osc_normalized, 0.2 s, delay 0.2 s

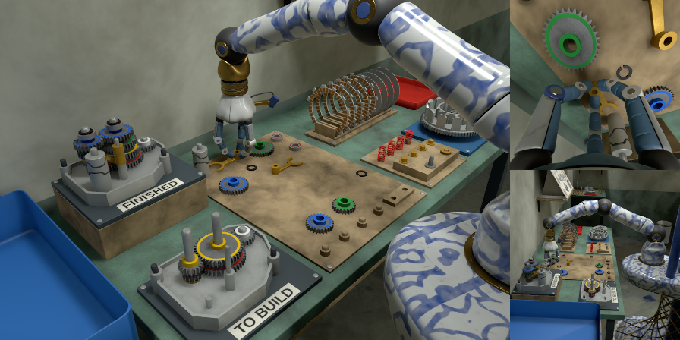R 640 214 24, 0 0 -100, -77 63 0, 11, tips 0 -13 146, 11 5 146, -14 8 146. Base. Camera -231 552 528, 79 -34 -51, -42 -91 -3

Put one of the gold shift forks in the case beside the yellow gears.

[-0.067, 0.031, 0.266, 0.001, -0.002, -0.077, 1.00, 0.000, 0.006, -0.009, -0.012, -0.005, -0.012, 0.012, -0.011, -0.018, 0.000, 0.000, 0.000]
